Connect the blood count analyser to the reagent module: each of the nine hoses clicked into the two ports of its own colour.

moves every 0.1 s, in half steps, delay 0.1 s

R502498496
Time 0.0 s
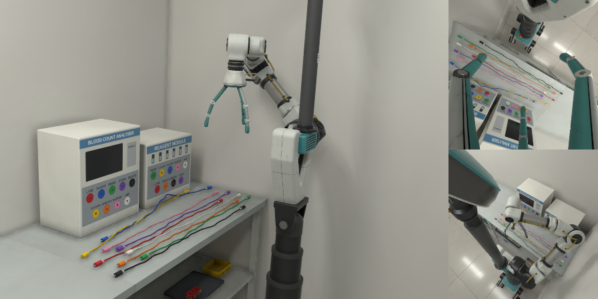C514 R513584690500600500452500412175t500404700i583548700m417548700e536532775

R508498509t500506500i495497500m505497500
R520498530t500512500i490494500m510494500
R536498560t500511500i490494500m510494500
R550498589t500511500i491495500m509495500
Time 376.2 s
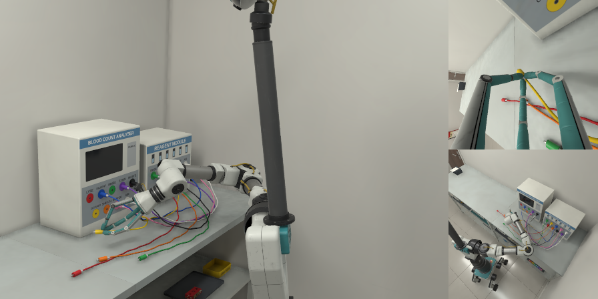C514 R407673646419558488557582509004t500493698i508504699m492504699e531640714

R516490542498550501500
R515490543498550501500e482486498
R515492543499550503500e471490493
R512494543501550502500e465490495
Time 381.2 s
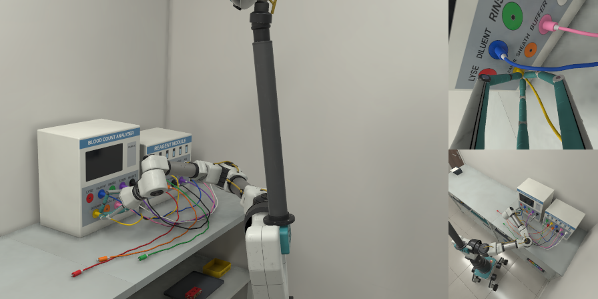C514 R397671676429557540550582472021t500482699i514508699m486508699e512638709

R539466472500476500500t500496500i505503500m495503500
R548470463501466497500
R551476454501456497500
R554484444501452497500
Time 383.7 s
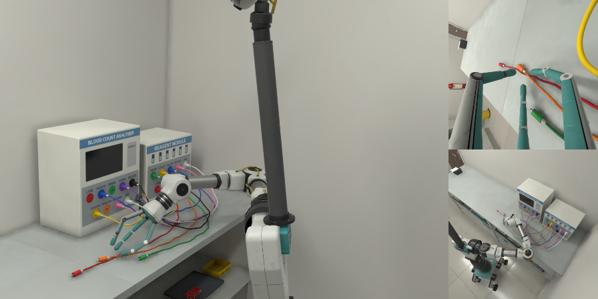C514 R421683630436562454550579536038t500475699i522513699m478513700e539643714

hold
R489496488t500505500i496497500m505497500
R477496480t500511500i491495500m510494500e469496497
R458496466500502500500t500512500i490494500m511494500
R446500459500504500500t500502499i497499499m503498499
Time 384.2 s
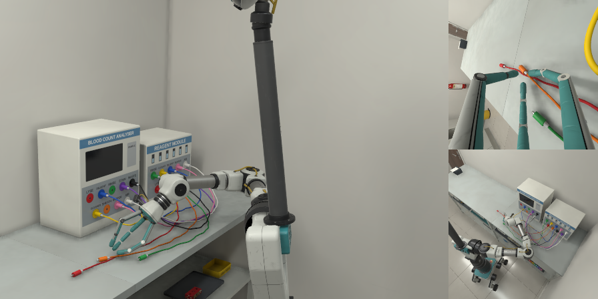C514 R417683628436562454550579536017t500485699i514508699m487507700e534643714

R453504462t500506498i492495497m508495497
R464508471t500503500i497498500m502499500
R482508483500502500500t500503500i497498500m504498500
R493508490t500505498i494496498m507496497
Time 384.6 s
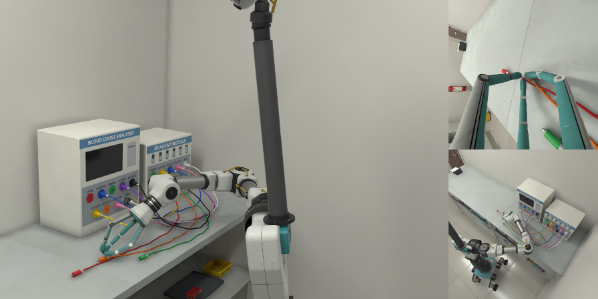C514 R410684623436562455551579535008t500489699i509505698m492505699e525644712

R498508494t500499500i501501500m500500501
R499506496t500502500i497499500m502499500
R501506497t500497502i503502502m495503502
R501508497
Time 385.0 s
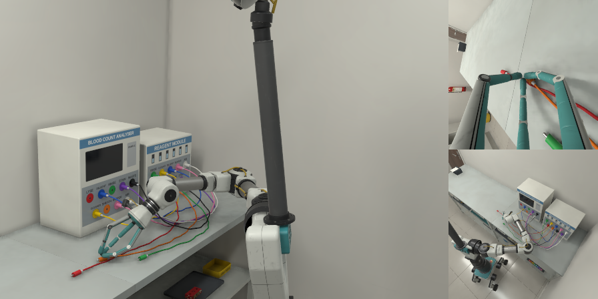C514 R410685622435562455551579535003t500491698i507504698m494503698e524644712

R503508498
R503508498
R499504498500502500500
R494502499
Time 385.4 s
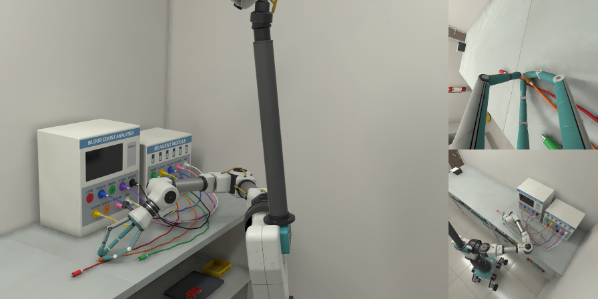C514 R410687622435562455551579535009t500489699i510505699m490505699e524645712

R488500501500504500500i500501500
R483500504500506500500
R477500506500508500500m501501500
R474498508500510500500
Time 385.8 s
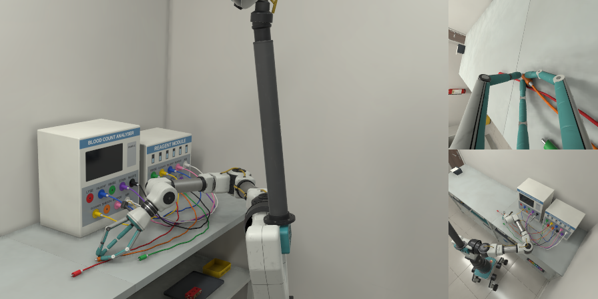C514 R408687623434562456552579534010t500489699i510505699m489505699e523645712

R471498507500510500500
R471498510500512500500
R468498509501512502500i500501501
R470498508501512502500m502502501
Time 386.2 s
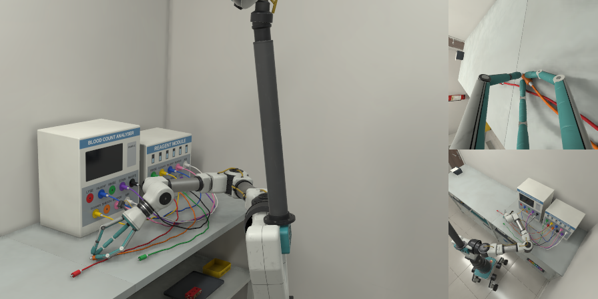C514 R402687626432562461554579530010t500489699i510505699m489505699e520645711

R468498509501512502500
R471498510500510500500i500501500
R477498506500508500500
Ri500502500
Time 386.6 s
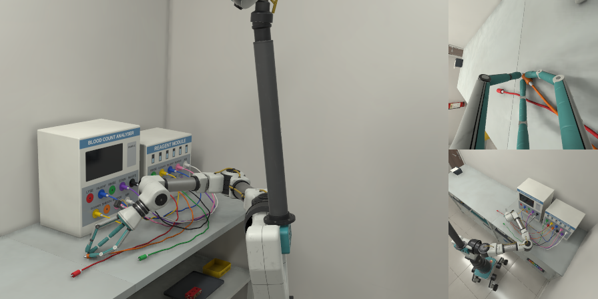C514 R398687628430561464555579527010t500489699i510505700m490505700e517645710

Rm502503499
hold
Ri499501500
hold
R511494502t500494500i504504500m496506500
R528486510t500489500i511508499m489509500
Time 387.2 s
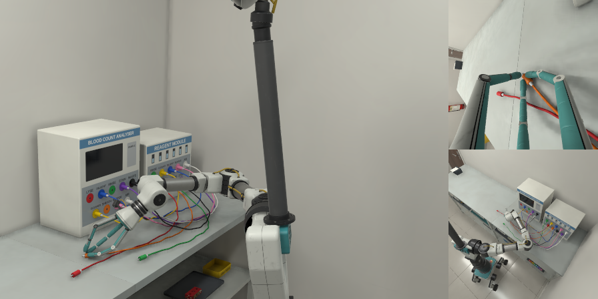C514 R396687628429561465555579526010t500489699i511506700m490506699e516645710

R547478519502500499500t500488500i514510499m485511500
R557472524i508504500m490505500
R552476523i502500500m498499500
R539484515
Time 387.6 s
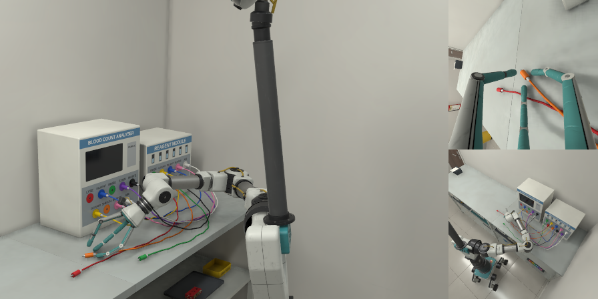C514 R403684631429562466556579527041t500475699i523515699m476516699e524644712

R522492507
Ri499499500m501499500
hold
hold
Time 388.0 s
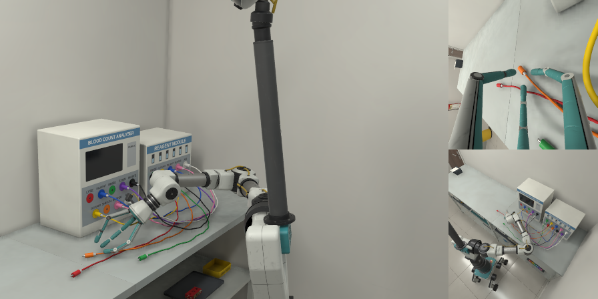C514 R407683633429562466556579527038t500475699i522513699m478513699e527643713

hold
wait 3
R484508484501502502500t500506500i496498500m504497500
R471518474501506502500t500510500i491495500m509494500e461502492
R468526471501508502500t500503499i496498499m504498499
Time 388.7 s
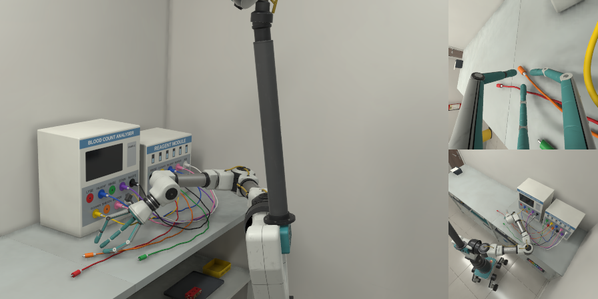C514 R406684633429562466556579527031t500479700i520512699m481511699e527643713

R477524480501508502500t500507497i491494497m509495497
R491518489t500503501i498499501m502499501
R497514495t500501501i499499501m501499501
R497510495500502500500t500504499i495497499m506497499
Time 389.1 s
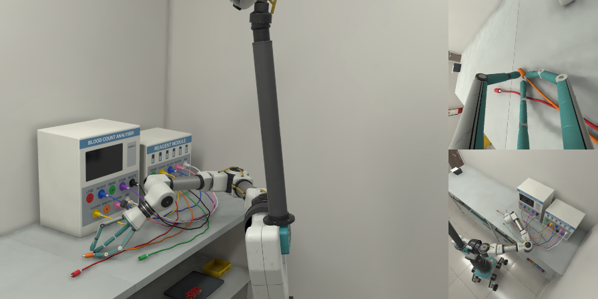C514 R402688630427561469556579525016t500485699i513507699m488507699e521644711

R494504494t500500501i500500501m500500501
R494500494t500499501m498501501
R494498494
R499500496
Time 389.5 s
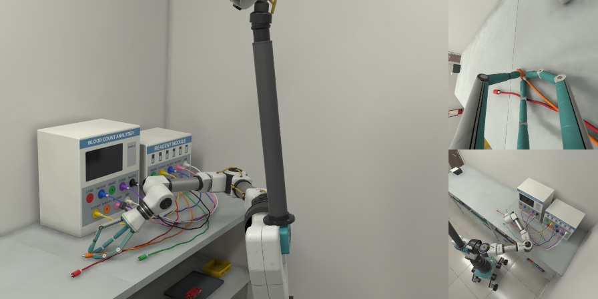C514 R400689629427561470556579524015t500485700i512506699m488507699e519644711

R503500498
Ri502502500m498502501
hold
hold
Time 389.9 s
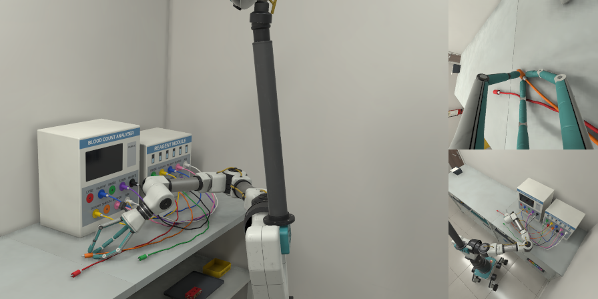C514 R400689630427561470556579524016t500485700i513506699m487506699e519644711

hold
R503502498t500505500i497499501m504499501
Rm504499500
R501504497t500505500i496499500m505499500
R501502497t500500499i495499500m501501500
Rt500503499i497500499m503500499
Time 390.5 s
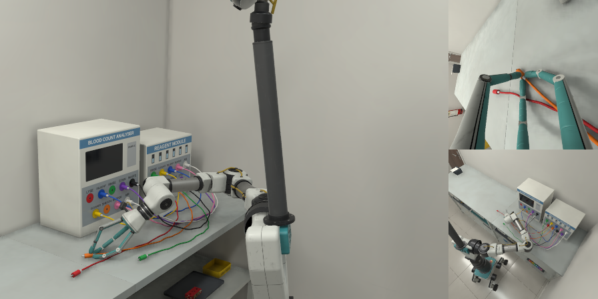C514 R401689630427561470556579524009t500488700i510504700m490504700e519645711

Rt500508497i492497497m508497497
Rt500509497i491497496m510496496
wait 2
R501498497
R501494497
R501488497
R504472499
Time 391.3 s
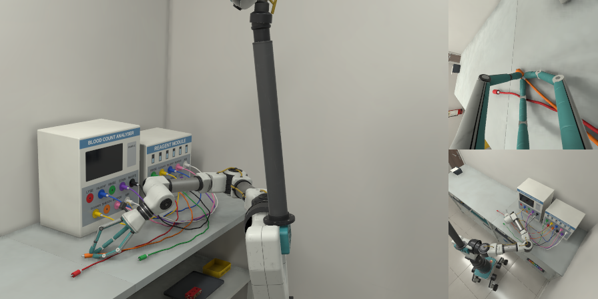C514 R401689630427561470556579524006t500490699i509504699m492504699e519645711

R509458499
R513450501t500507498i490495496m510495496
R514452500t500508498i489494496m511494496
R510466501t500509497i487493495m512493495
